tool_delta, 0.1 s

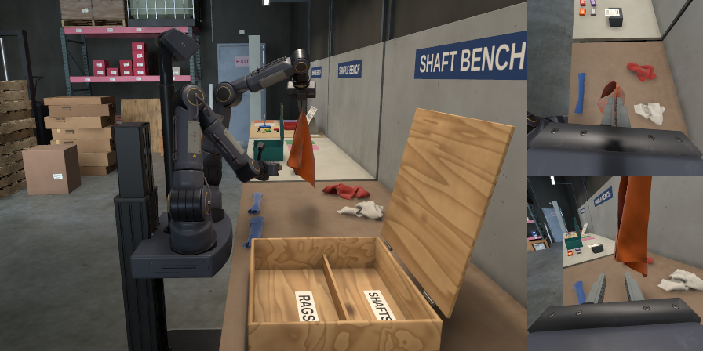R 41 351 1614, 45 14 88, 89 0 -45, 34. L 156 128 1695, 9 82 56, 99 -1 -14, 2. Base. Camera 1374, 0 23 97, 100 1 0

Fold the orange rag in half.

R500510496504500499500 L500500501496500505498 B500500500
